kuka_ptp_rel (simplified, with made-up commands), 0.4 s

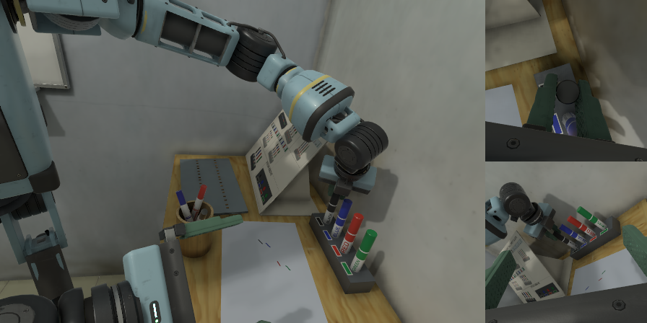R joints 61 -13 -74 59 120 -20 140, 421 332 244, 7 99 -10, 75 -12 -65, 110. L joints 29 78 -34 75 55 -83 -58, 294 733 138, -27 43 -86, 84 54 0, 20. Torso joints 489. Base. Camera 563 194 503, -68 55 -49, 58 81 11

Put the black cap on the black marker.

L: PTP_REL {A1 -0.05, A2 -0.15, A3 -0.04, A4 -0.14, A5 -0.08, A6 0.13, A7 0.03}
L: GRIP(31.7)
